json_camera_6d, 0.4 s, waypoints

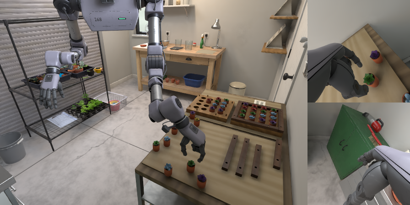R -491 -8 916, 2 88 47, 5 46 -88, 96, tips 15 -12 123, 26 105 124, 5 106 125, -16 106 122, -40 102 103. L 158 216 725, 2 88 47, -89 -20 40, 29, tips 14 -16 124, 23 -76 126, 5 -43 74, -11 -40 66, -27 -38 59. Base. Camera 622, -2 -89 -46
{"right": {"position": [-0.491, -0.008, 0.916], "rotation": [0.998, -0.040, 0.040, 0.054, 0.464, -0.884], "gripper": 0.096, "thumb": [0.015, -0.012, 0.123], "index": [0.026, 0.105, 0.124], "middle": [0.005, 0.106, 0.125], "ring": [-0.016, 0.106, 0.122], "little": [-0.040, 0.102, 0.103]}, "left": {"position": [0.158, 0.216, 0.725], "rotation": [-0.450, 0.427, -0.784, -0.893, -0.196, 0.405], "gripper": 0.029, "thumb": [0.014, -0.016, 0.124], "index": [0.023, -0.076, 0.126], "middle": [0.005, -0.043, 0.074], "ring": [-0.011, -0.040, 0.066], "little": [-0.027, -0.038, 0.059]}, "base": [0.000, 0.000, 0.000]}

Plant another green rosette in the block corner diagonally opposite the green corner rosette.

{"right": {"position": [-0.491, -0.008, 0.916], "rotation": [0.998, -0.041, 0.040, 0.054, 0.465, -0.884], "gripper": 0.096, "thumb": [0.015, -0.012, 0.123], "index": [0.026, 0.105, 0.124], "middle": [0.005, 0.106, 0.125], "ring": [-0.016, 0.106, 0.122], "little": [-0.040, 0.102, 0.103]}, "left": {"position": [0.158, 0.226, 0.730], "rotation": [-0.448, 0.424, -0.787, -0.894, -0.195, 0.404], "gripper": 0.029, "thumb": [0.014, -0.016, 0.124], "index": [0.023, -0.076, 0.126], "middle": [0.005, -0.043, 0.074], "ring": [-0.012, -0.040, 0.066], "little": [-0.027, -0.038, 0.059]}, "base": [0.000, 0.000, 0.000]}
